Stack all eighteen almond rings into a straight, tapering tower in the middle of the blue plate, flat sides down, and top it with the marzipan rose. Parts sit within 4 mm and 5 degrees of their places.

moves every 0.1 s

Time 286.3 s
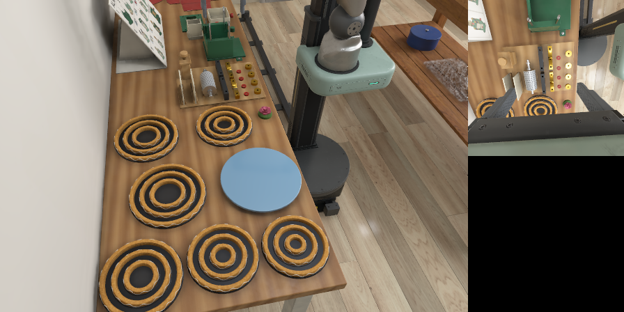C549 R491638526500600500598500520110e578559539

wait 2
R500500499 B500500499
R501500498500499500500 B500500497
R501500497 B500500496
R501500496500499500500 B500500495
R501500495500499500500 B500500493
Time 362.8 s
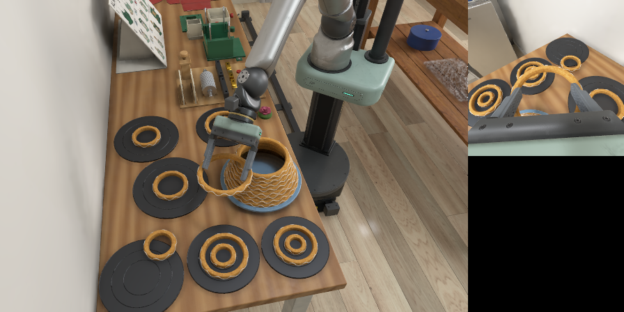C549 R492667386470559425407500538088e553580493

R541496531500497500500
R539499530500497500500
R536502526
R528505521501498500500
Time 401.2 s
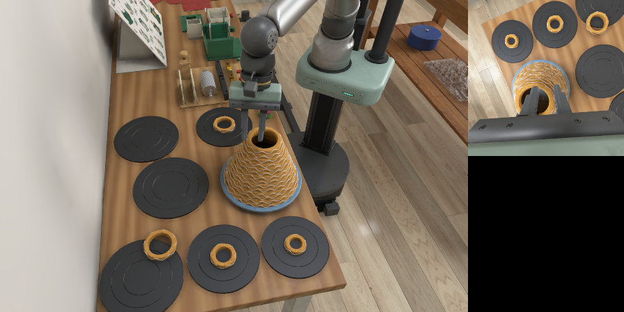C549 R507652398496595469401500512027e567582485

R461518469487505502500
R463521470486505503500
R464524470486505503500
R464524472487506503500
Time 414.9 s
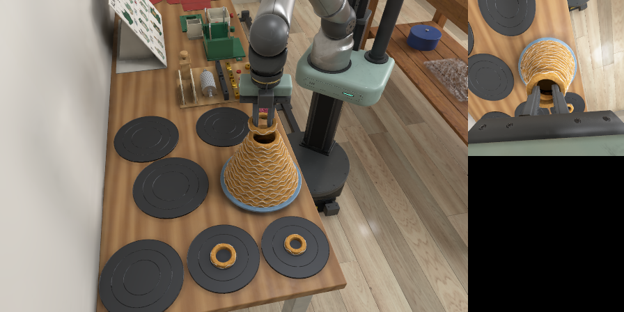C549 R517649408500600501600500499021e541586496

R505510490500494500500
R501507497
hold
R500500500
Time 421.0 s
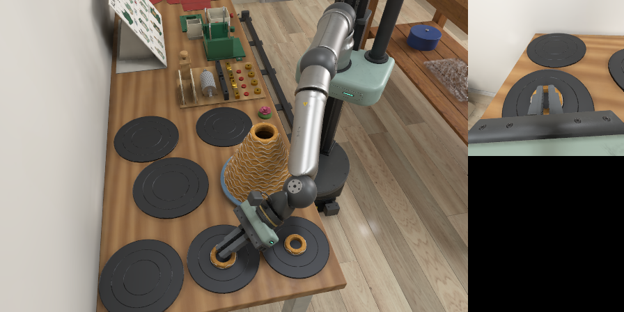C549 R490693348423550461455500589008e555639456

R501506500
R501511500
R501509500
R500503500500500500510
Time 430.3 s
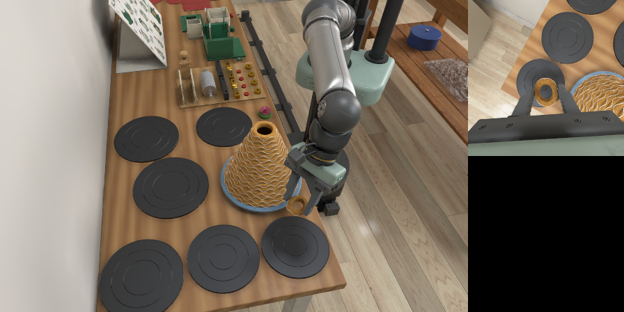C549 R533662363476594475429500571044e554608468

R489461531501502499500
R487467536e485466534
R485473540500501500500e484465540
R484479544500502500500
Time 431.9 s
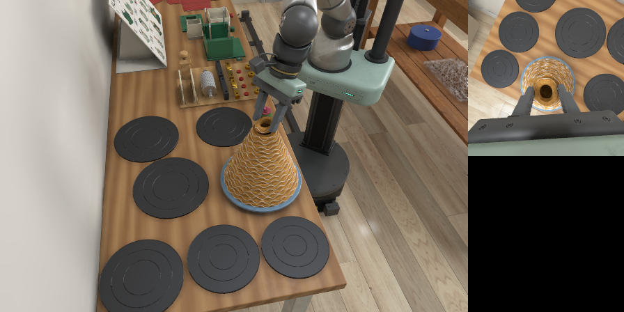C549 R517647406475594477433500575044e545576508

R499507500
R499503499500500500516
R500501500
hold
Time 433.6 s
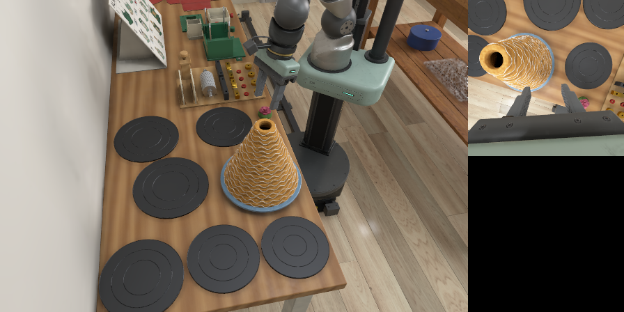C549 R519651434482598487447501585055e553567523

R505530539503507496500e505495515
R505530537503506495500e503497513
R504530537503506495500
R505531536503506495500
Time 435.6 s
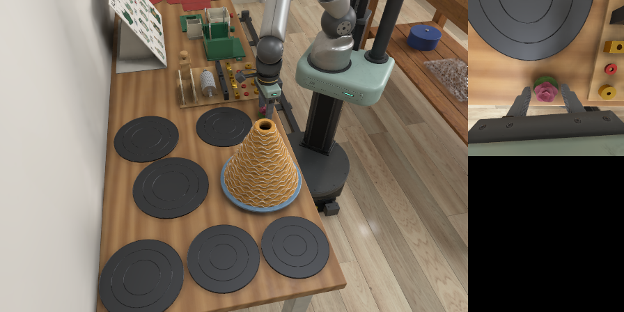C549 R525699476501600500472500596055e545569530

R500508500
R499503500
hold
hold
R500500500499500500486
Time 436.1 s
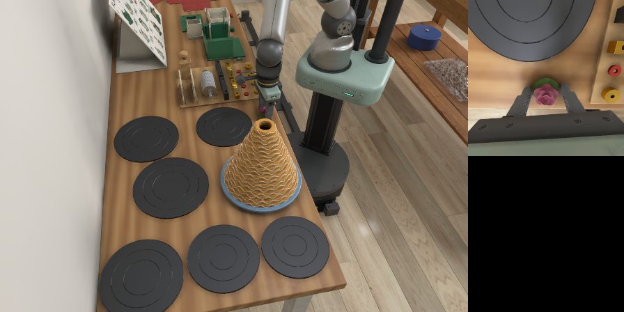C549 R524700476500600500471500596055e543570529

hold
hold
hold
hold
hold
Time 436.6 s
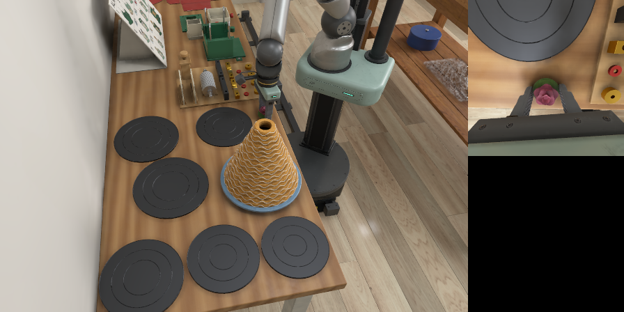C549 R524700476500600499471501596046e543570530

R500494500
R500486500501500501500
R500477499
R500470496
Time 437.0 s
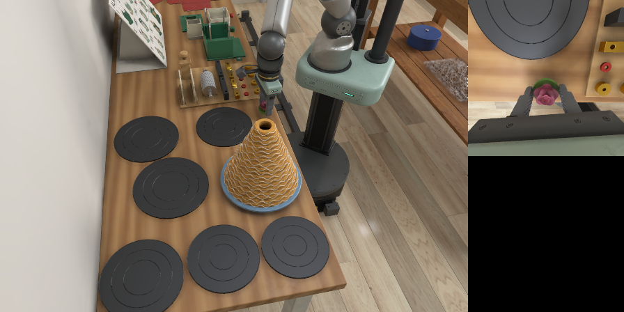C549 R524692476499600500471500596046e548568532

R499462489
R498457482
R497456476
R497459471
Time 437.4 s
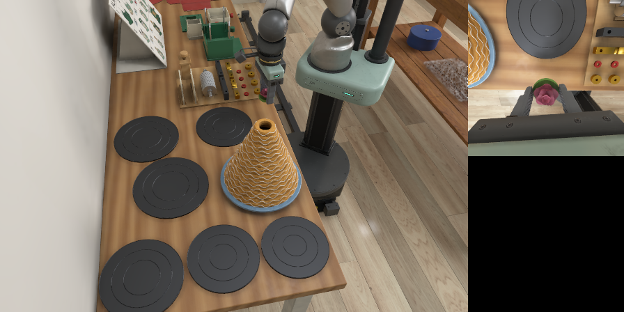C549 R524673467499600500471500596046e556564534

R496462466
R495464464
R496467462
R496469460
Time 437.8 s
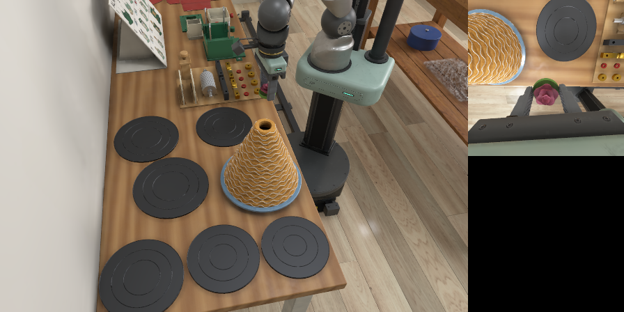C549 R522658451500600500471499596046e554565530

R495472459
R495474458
R495476456
R494478454
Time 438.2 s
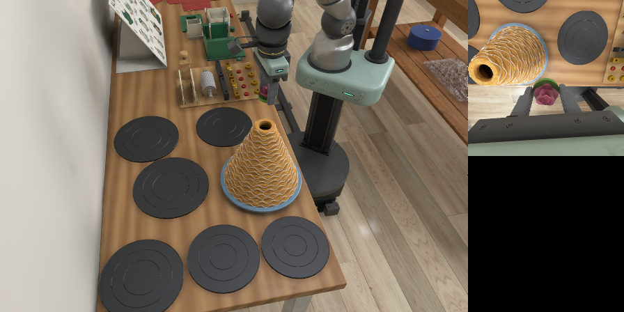C549 R520646432500600501471499596046e546571519

R494481453
R495485453
R495492457
R496499464
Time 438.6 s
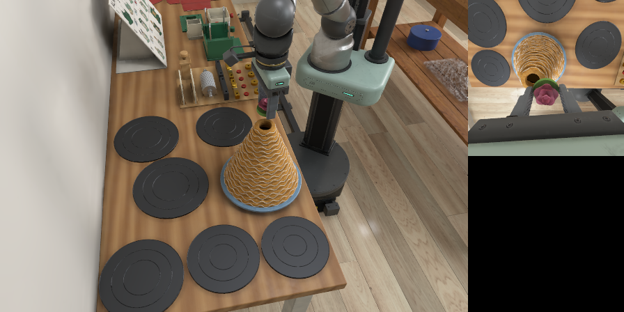C549 R518641412500600501471499596046e541582501

R497505477
R498509488
R499506496
hold
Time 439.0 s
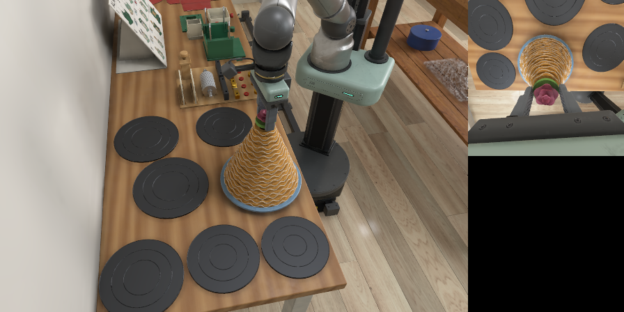C549 R517643407499600500471499596046e540588494

R500500500
hold
hold
hold
R500504500
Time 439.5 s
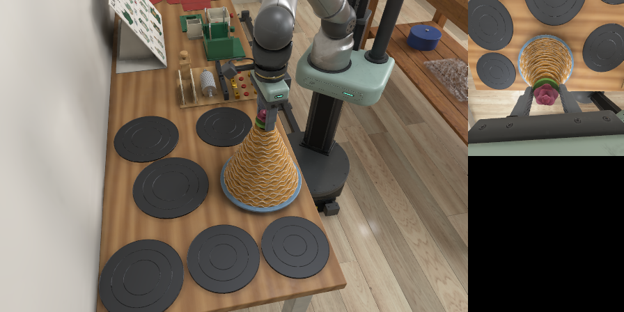C549 R517643407499600500471500596046e540588494

R500509500
R500508500
R500504500500500499510e495503502
hold
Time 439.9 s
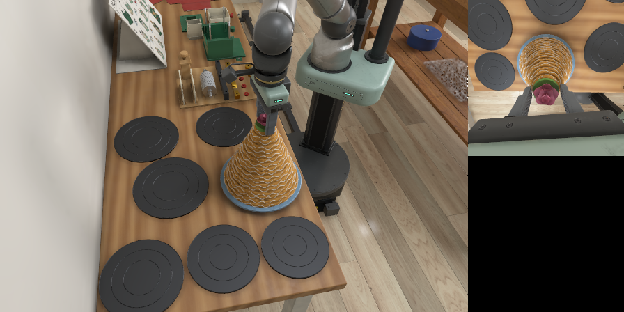C549 R517646407500600500471500596057e539588495

hold
hold
hold
hold
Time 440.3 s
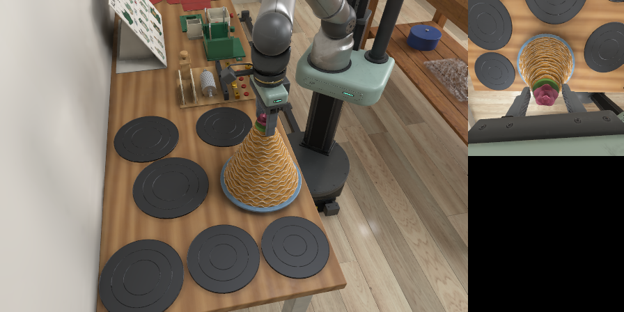C549 R517646407500600500471500596056e539588495

R500494500
R500487500
R501480500
R501475501
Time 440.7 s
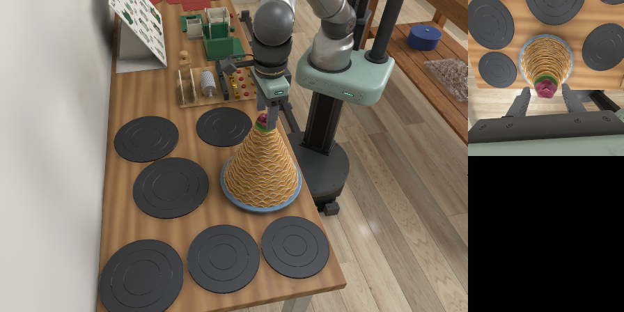C549 R517640407500600500471500596056e540588494

R502473505
R506472511
R511475520
R514479527
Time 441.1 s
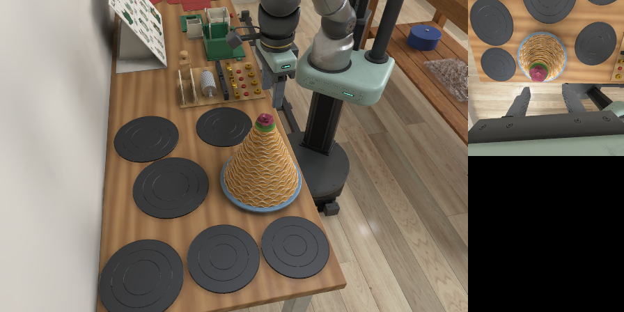C549 R520629412500600500471500596056e543583498

R515485530
R515491528500500500500
R512496522
R509498515500500500500
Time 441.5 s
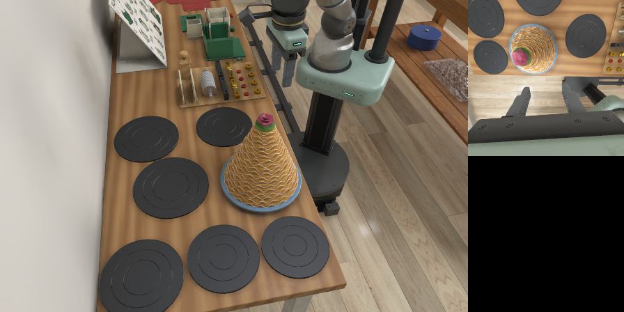C549 R527625425500600500471500596056e548573511

R504500507
hold
hold
R500500500
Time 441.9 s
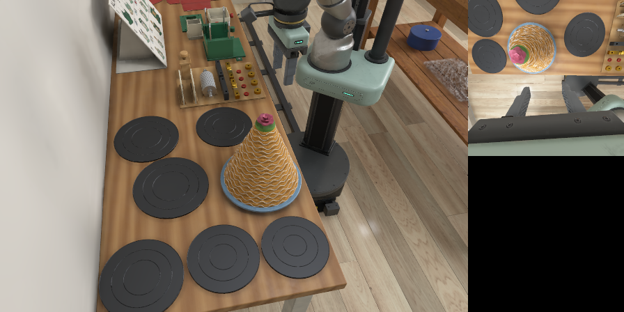C549 R527625426500600500472500596056e550571513

hold
hold
hold
hold
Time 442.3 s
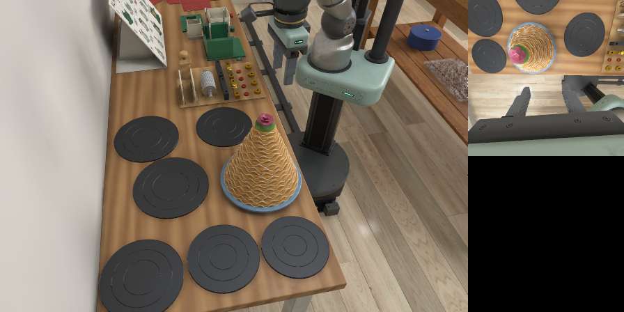C549 R527625426500600500472500596056e550571513

hold
hold
hold
hold
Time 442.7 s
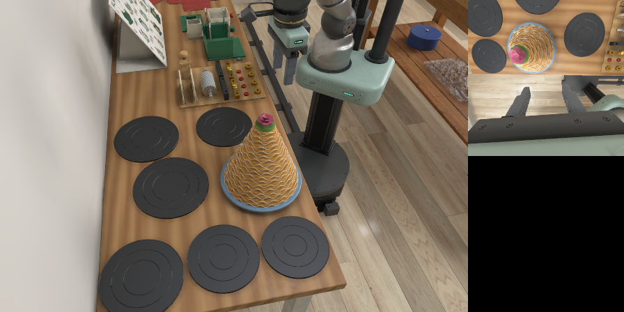C549 R527625426500600500472500596056e550571513

done
